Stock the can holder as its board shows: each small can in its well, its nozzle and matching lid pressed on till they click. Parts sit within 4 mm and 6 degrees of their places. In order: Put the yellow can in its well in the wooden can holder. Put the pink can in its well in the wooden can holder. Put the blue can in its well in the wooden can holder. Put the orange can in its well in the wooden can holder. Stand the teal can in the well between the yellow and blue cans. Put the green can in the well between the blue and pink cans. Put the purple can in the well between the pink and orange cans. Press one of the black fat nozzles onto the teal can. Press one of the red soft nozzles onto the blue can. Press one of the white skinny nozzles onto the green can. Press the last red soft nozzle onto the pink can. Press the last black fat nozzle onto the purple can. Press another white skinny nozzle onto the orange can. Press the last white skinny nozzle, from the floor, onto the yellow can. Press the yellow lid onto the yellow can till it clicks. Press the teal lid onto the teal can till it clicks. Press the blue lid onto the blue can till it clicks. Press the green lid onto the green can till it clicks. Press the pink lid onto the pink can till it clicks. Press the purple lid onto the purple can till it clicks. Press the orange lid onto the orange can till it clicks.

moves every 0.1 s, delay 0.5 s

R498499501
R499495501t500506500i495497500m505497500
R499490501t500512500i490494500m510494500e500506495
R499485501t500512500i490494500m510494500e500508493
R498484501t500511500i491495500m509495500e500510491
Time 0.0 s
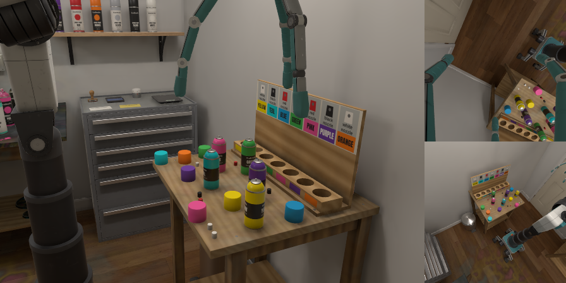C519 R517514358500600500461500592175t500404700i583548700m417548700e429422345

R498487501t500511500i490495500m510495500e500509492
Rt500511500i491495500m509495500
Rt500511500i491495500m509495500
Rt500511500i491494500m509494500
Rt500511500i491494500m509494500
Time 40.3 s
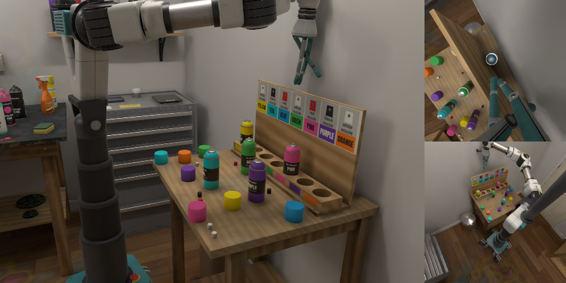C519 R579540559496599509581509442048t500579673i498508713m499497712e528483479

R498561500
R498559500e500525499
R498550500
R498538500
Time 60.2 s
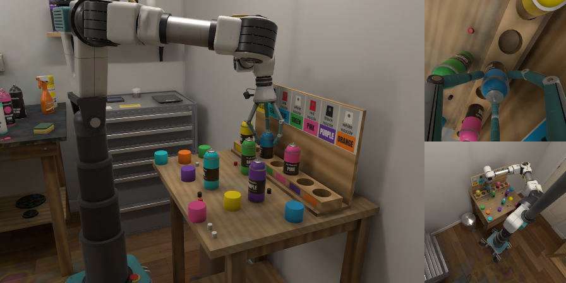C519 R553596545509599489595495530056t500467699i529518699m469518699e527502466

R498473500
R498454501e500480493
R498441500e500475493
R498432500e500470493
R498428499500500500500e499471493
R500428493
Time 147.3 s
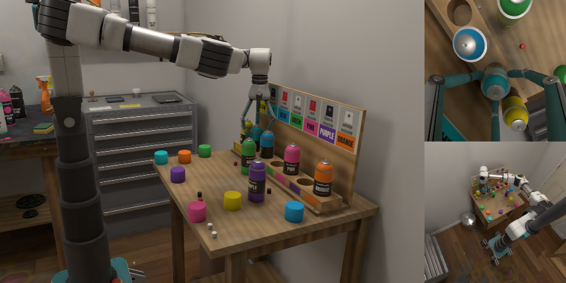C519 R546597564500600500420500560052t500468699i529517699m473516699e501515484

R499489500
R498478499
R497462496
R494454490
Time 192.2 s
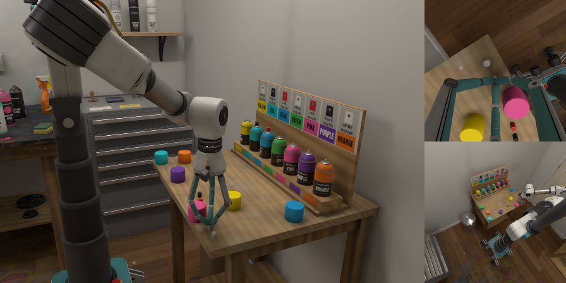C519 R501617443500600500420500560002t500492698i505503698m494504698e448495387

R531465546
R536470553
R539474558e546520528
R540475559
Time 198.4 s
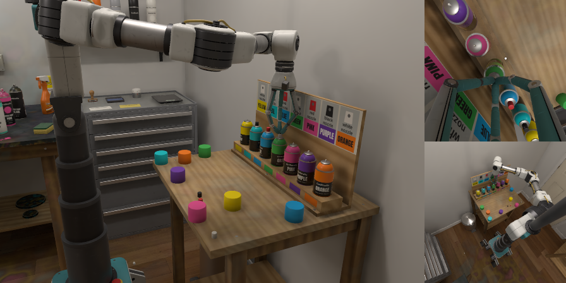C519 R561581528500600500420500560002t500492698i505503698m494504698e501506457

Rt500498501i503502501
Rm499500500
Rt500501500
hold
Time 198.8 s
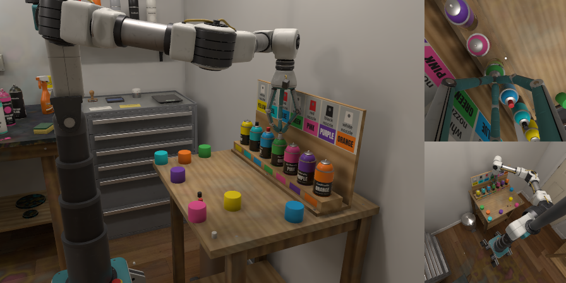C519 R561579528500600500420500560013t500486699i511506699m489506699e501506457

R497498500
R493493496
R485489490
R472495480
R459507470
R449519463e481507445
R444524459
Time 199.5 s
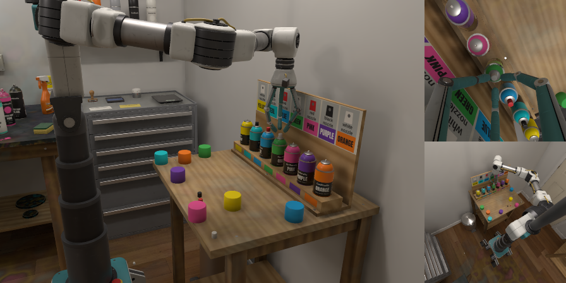C519 R561578528500600500420500560024t500482700i516509700m484509699e501505457

R442525458
R441526458
R442526458
R442526459
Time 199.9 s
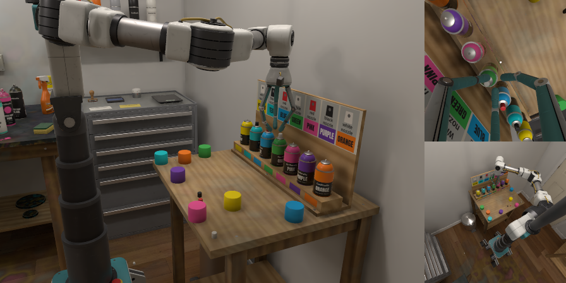C519 R554577523501600500420501560024t500482700i516509700m484509699e499506448

R442527459
R441527458
R441527458
R442526458
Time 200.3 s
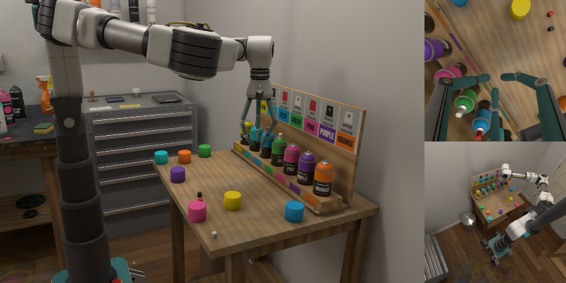C519 R537586509501600500420501560024t500482700i516509700m484509699e491508429

R443525460500500501500
R446524462
R456521469
R467517477
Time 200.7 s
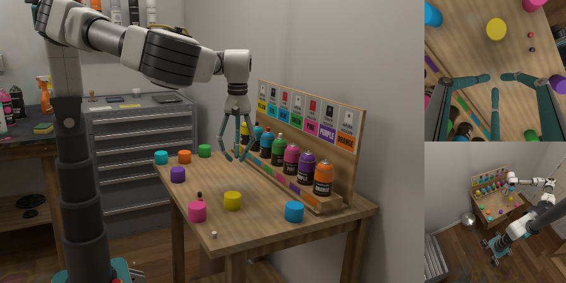C519 R520594496501600500420501560024t500482700i516509700m484509699e480509413

R480511487
hold
hold
hold
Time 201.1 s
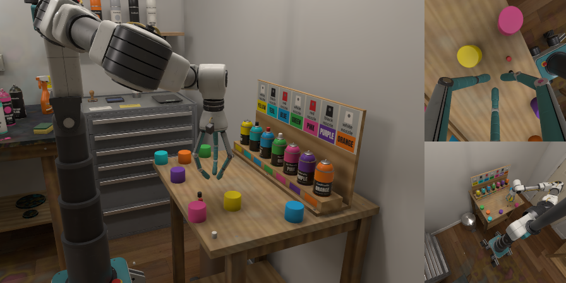C519 R502603482501600500420501560024t500482700i516509700m484509699e468507401

hold
R499509501
R499519501
R499525501
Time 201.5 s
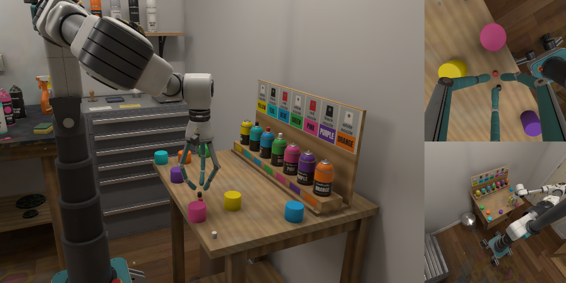C519 R494608476500600500420500560024t500482700i516509700m484509699e462505396

R500524500e504507505
R499517501e503503503
hold
R498503501500500500500
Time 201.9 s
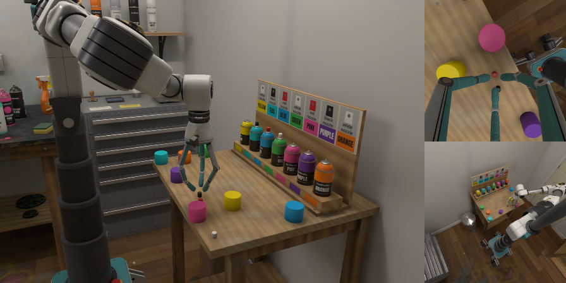C519 R494609476500600500420500560024t500482700i516509700m484509699e462506396

hold
hold
R499499500
Rt500503500i497498500m502499500
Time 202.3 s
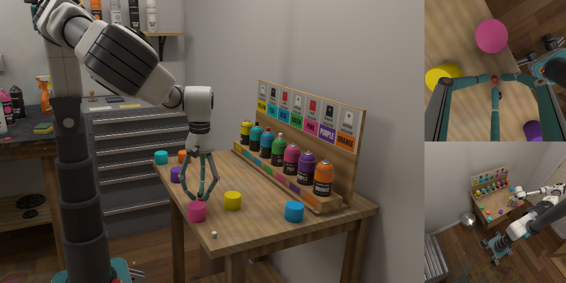C519 R494616476500600500420500560024t500482700i516509700m484509699e464508398

Rt500505500i495497500m504498500
Rt500505500i495497500
Rt500505500i495497500m504498500
Rt500505500i495497500m504498500
Rt500505500i495497500
Rt500503499i496498498m503498499
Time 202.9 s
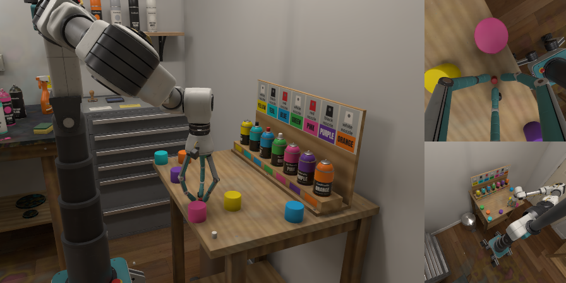C519 R494617476500600500420500560023t500483700i516509700m484509699e464508398

Rt500507497i490494495m509495496
hold
Rt500507498i491494497m509495497
Rt500505498i492495497m507496498
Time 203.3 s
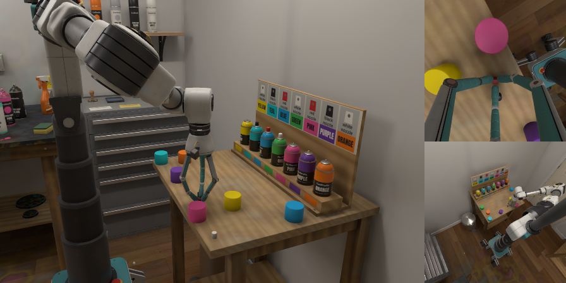C519 R494617476500600500420500560011t500489700i510505700m489507699e464508398

Rt500507498i490494497m508495497
Rt500508497i489494495m510494496
Rt500509497i488493495m511493496
Rt500510496i486492494m513492495
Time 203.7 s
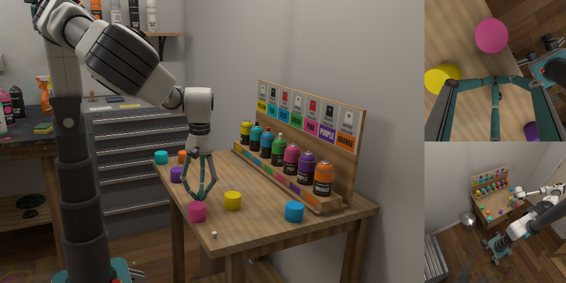C519 R494617476500600500420500560002t500494698i506503698m492505698e464508398

R500499501t500511496i485492493m514492494
R507494504t500512495i484491492m515491493
R518487509t500513495i482490492m517490493
R533478515t500512496i484491493m515491494
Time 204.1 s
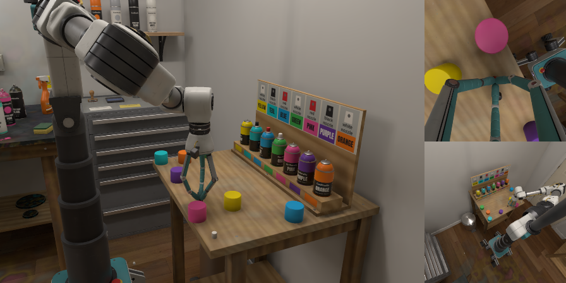C519 R494617476500600500420500560002t500494698i505503698m492505698e464508398

R545472521t500509497i487493495m512493495
R553468525
R558466527
R559465527
R560464527e531496531
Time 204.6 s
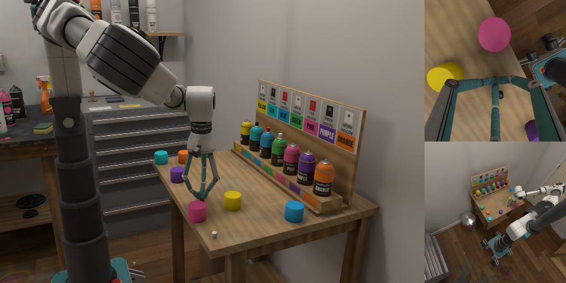C519 R496616477500600500420500560002t500494698i505503698m492505698e465508398

R560464527
R560464528
R560464528
R560465527
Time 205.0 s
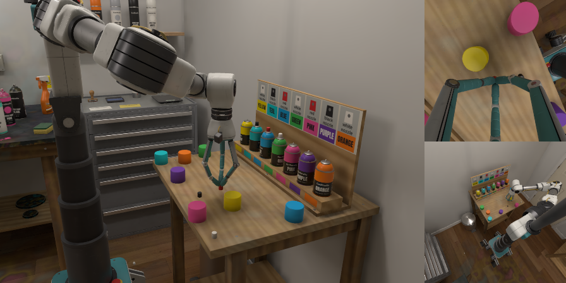C519 R512607484500600500420500560002t500494698i505503699m492505699e472509405

R560465527
R559465527
R558465527
R554468525e525488552
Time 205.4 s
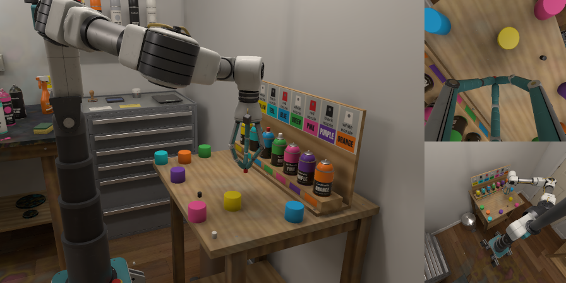C519 R531596492499600500420499560002t500494698i505503699m492505699e483508416

R543477520e519490544
R531487515e513492533
R517494508e507498520
R508498504e503500510
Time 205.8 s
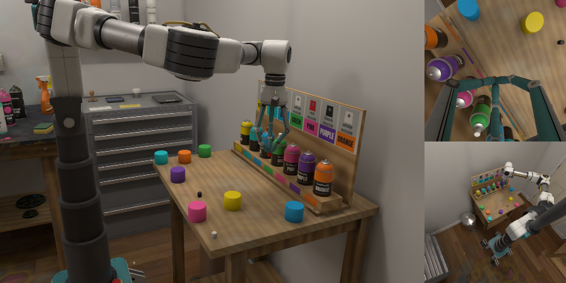C519 R551586501499600500420499560002t500494698i505503699m492505699e492507430

hold
hold
R498498501500500499500
R498498501
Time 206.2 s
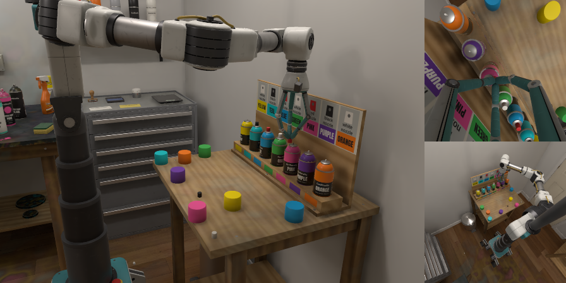C519 R566578508499600500420499560002t500494698i505503699m492505699e499504445

hold
R498499500
R498501500
R498504500
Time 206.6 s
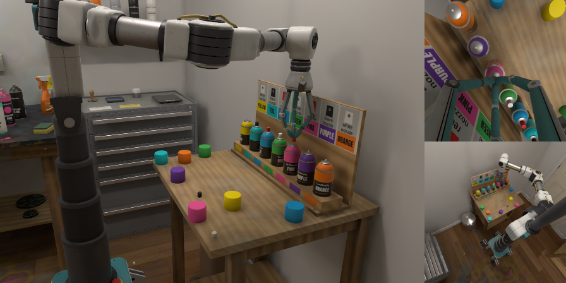C519 R569578509500600500420500560002t500494698i505503699m492505699e499504447

R498506501
R499506501
R499507501
R499509501t500511496i485491493m514491494
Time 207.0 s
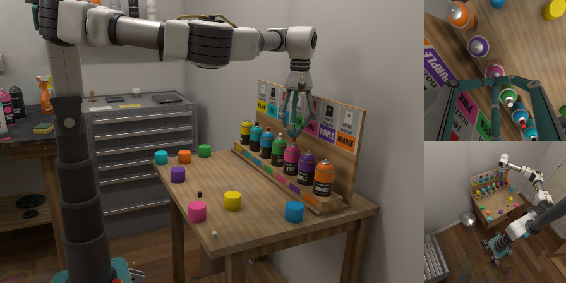C519 R568578509500600500420500560002t500494698i505503699m492505699e499504447

R499511500t500513495i483490492m516490493
R499513500t500514494i481489490m518489491
R499516500i481489491
R499517500
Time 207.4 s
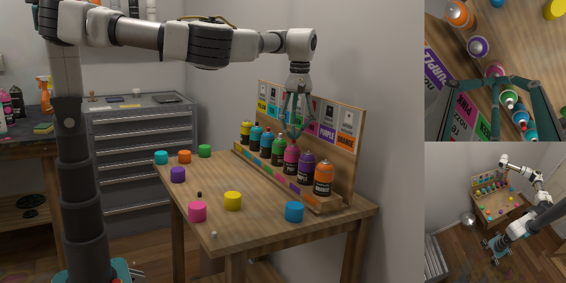C519 R568579509500600500420500560002t500494698i505503699m492505699e499504447

Rm518489492
hold
R499510500
R499506500
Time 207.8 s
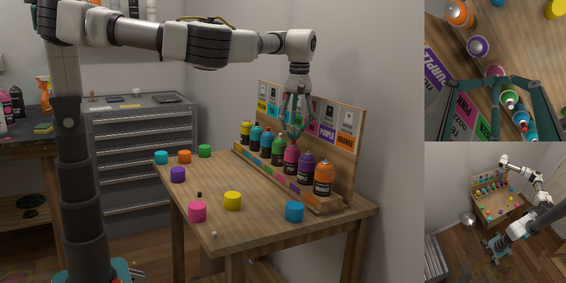C519 R568580509501600500420500560002t500494698i505503698m492505698e499505447

R499502500
R498498500
R498495500
R498493500
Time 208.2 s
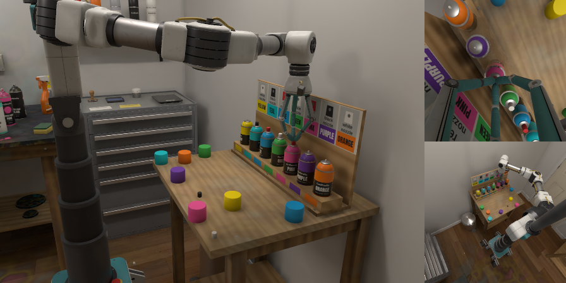C519 R569581509501600500420501560002t500494698i506503698m492505698e499506448

R498491501t500512496i484491493m515491494
R498490501t500510497i486492494m513492495
Rt500512496i484491493m515491494
Rt500510496i486492494m513492494
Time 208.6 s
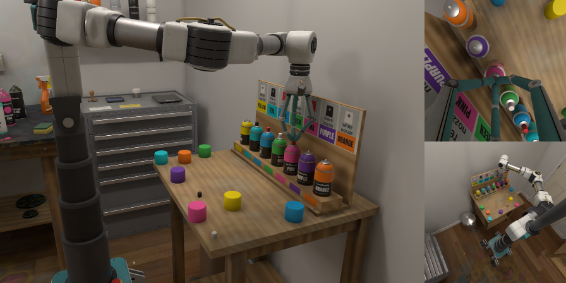C519 R569581509500600500420500560002t500494698i505503698m492505698e499505448

Ri487493494m512493494
R498497501
Rm512493495
Rt500511496i485491493m514491494
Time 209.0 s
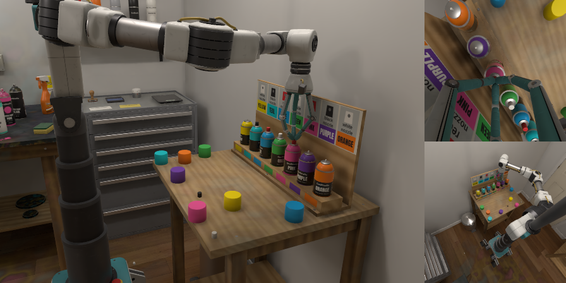C519 R569579509500600500420500560002t500494698i505503699m492505698e499505447

R498498500t500513495i482490492m517490492
R498502500t500509497i487493495m512493495
R498506500
R498506501i487493494
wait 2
Rt500510496i486492494m513492494
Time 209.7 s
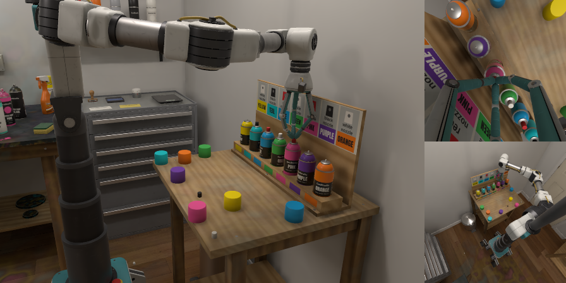C519 R569579509500600500420500560002t500494698i505503699m492505699e499504447

R498499500
hold
hold
hold
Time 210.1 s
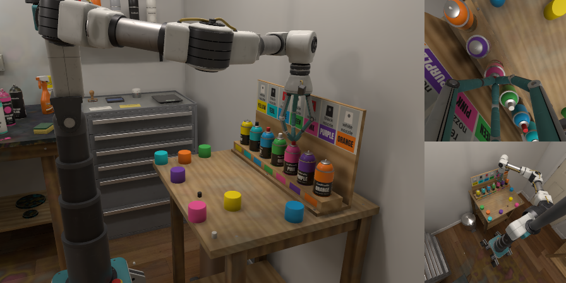C519 R569581509500600500420500560002t500494698i505503699m492505699e499505447

hold
R498499500
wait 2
R498498500t500508497i489494495m510494495
R498496500t500500499i498499498m503498498
R498494501t500491500i507504500m495503500
R498491501t500488501i511506501m492505501
R498492501m491505502
Ri505503501m496502501
hold
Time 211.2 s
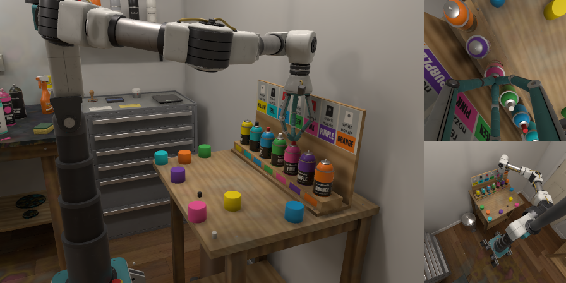C519 R569580508500600500420500560002t500494698i505503699m492505699e499505447

hold
hold
hold
R499498501
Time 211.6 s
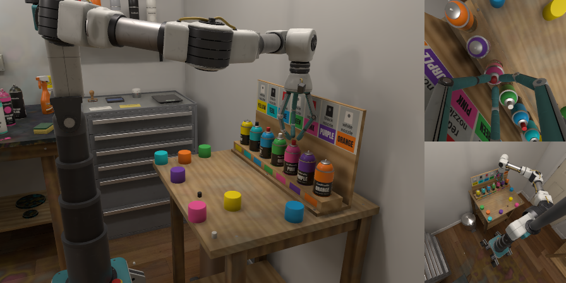C519 R568579509500600500420500560022t500482699i514508699m485509699e499505447

R499497501
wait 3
R489500498
R478502495
R462508490e488504468
R449513486e483503458
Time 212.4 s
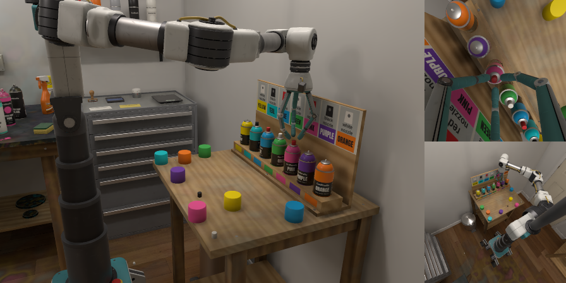C519 R569578509500600500420500560024t500482699i516509700m484509699e499504447

R440517484
R435520483
R434520483
R433521482
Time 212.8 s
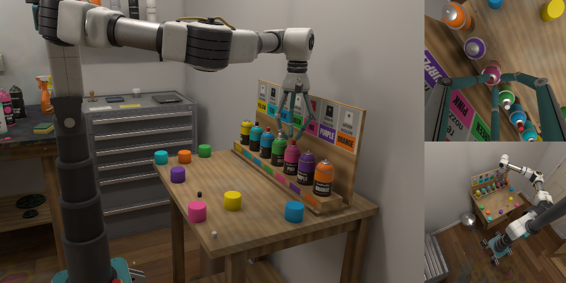C519 R565579508500600500420500560024t500482699i516509700m484509699e498505445

R433521482
R433521482
R433521482
R433521482
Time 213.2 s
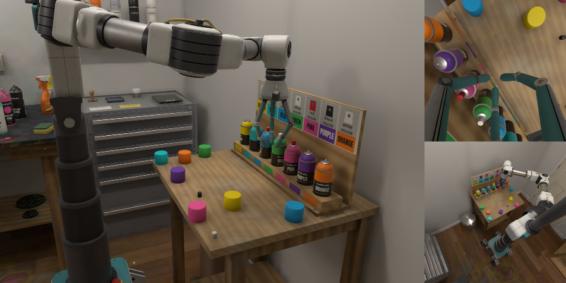C519 R547585503501600500420501560024t500482699i516509700m484509699e493506431

R433521483
R434520483e473496472
R437521484
R442522485
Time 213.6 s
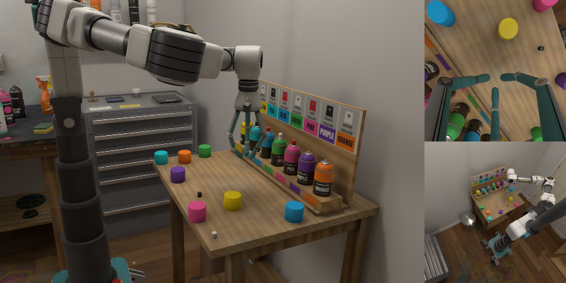C519 R527592496501600500420501560024t500482699i516509700m484509699e484508418

R456524489
R472523493
R487517497
hold
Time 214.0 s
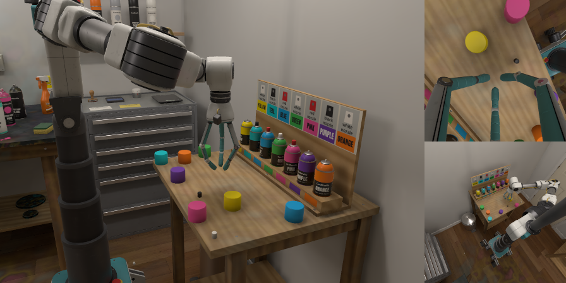C519 R506599490501600500420501560024t500482699i516509700m484509699e475509408

hold
hold
hold
hold
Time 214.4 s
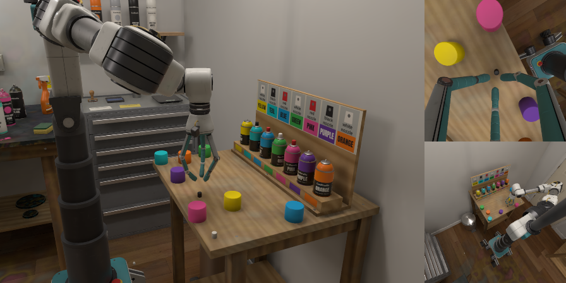C519 R493606487500600500420500560024t500482699i516509700m484509699e470509402

hold
hold
R499499501
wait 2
R499509501
R499519500
R499525500
R499524500
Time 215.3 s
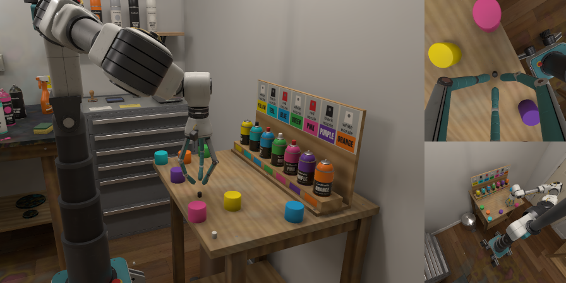C519 R493608487500600500420500560024t500482699i516509700m484509699e469510402

R498517500
hold
R498503501
hold
hold
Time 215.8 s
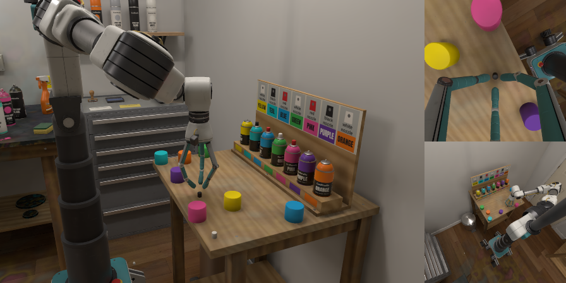C519 R493613487500600500420500560024t500482699i516509700m484509699e470512403

hold
Rt500504500i496498500m504498500
hold
Rt500504500i495497500m504498500
